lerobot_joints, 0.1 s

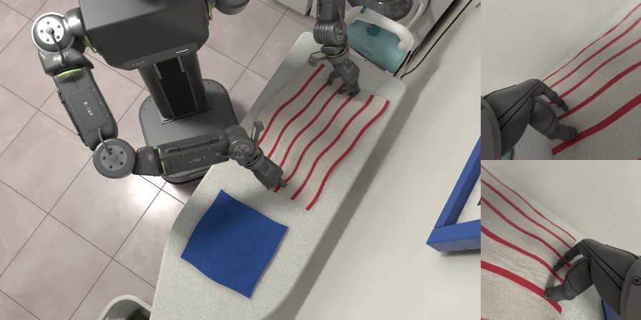R joints 74 -2 -97 85 42 -58 68, 468 199 893, -4 11 -99, 84 55 3, 43, tips 13 5 104, 17 46 106, 4 75 105, -10 47 102, -23 49 92. L joints 65 120 -106 133 23 -34 89, 280 482 892, 8 -8 -99, -83 -55 -2, 42, tips 13 -6 104, 17 -46 106, 4 -76 105, -10 -47 102, -23 -50 92. Torso joints 734. Camera 693 37 2003, -25 8 -96, 31 95 -1
{"right_j1.pos": 74.5, "right_j2.pos": -1.9, "right_j3.pos": -96.6, "right_j4.pos": 84.5, "right_j5.pos": 42.4, "right_j6.pos": -58.3, "right_j7.pos": 68.4, "right_grip.pos": 53, "right_thumb_x.pos": 12.9, "right_thumb_y.pos": 4.8, "right_thumb_z.pos": 104.4, "right_index_x.pos": 17.5, "right_index_y.pos": 45.9, "right_index_z.pos": 105.8, "right_middle_x.pos": 3.6, "right_middle_y.pos": 74.7, "right_middle_z.pos": 105.1, "right_ring_x.pos": -10.3, "right_ring_y.pos": 47.2, "right_ring_z.pos": 102.4, "right_little_x.pos": -23.1, "right_little_y.pos": 49.3, "right_little_z.pos": 92.2, "left_j1.pos": 64.8, "left_j2.pos": 120.2, "left_j3.pos": -105.6, "left_j4.pos": 132.7, "left_j5.pos": 22.8, "left_j6.pos": -33.7, "left_j7.pos": 89.1, "left_grip.pos": 52, "left_thumb_x.pos": 12.9, "left_thumb_y.pos": -6.4, "left_thumb_z.pos": 104.4, "left_index_x.pos": 17.5, "left_index_y.pos": -45.8, "left_index_z.pos": 105.8, "left_middle_x.pos": 3.7, "left_middle_y.pos": -76.1, "left_middle_z.pos": 104.9, "left_ring_x.pos": -10.3, "left_ring_y.pos": -47.4, "left_ring_z.pos": 102.3, "left_little_x.pos": -23.4, "left_little_y.pos": -50.0, "left_little_z.pos": 91.9, "t1.pos": 734.3}

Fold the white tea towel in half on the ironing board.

{"right_j1.pos": 74.3, "right_j2.pos": -1.9, "right_j3.pos": -96.7, "right_j4.pos": 84.4, "right_j5.pos": 42.2, "right_j6.pos": -58.2, "right_j7.pos": 68.5, "right_grip.pos": 46, "right_thumb_x.pos": 12.9, "right_thumb_y.pos": 5.7, "right_thumb_z.pos": 104.4, "right_index_x.pos": 17.5, "right_index_y.pos": 39.9, "right_index_z.pos": 104.8, "right_middle_x.pos": 3.6, "right_middle_y.pos": 69.7, "right_middle_z.pos": 105.1, "right_ring_x.pos": -10.3, "right_ring_y.pos": 42.2, "right_ring_z.pos": 102.4, "right_little_x.pos": -23.1, "right_little_y.pos": 43.3, "right_little_z.pos": 92.2, "left_j1.pos": 65.3, "left_j2.pos": 120.1, "left_j3.pos": -106.3, "left_j4.pos": 132.5, "left_j5.pos": 22.0, "left_j6.pos": -33.8, "left_j7.pos": 89.5, "left_grip.pos": 47, "left_thumb_x.pos": 12.8, "left_thumb_y.pos": -7.5, "left_thumb_z.pos": 104.6, "left_index_x.pos": 17.5, "left_index_y.pos": -39.8, "left_index_z.pos": 104.8, "left_middle_x.pos": 3.6, "left_middle_y.pos": -74.9, "left_middle_z.pos": 105.0, "left_ring_x.pos": -10.3, "left_ring_y.pos": -42.4, "left_ring_z.pos": 102.3, "left_little_x.pos": -23.4, "left_little_y.pos": -44.0, "left_little_z.pos": 91.9, "t1.pos": 733.8}
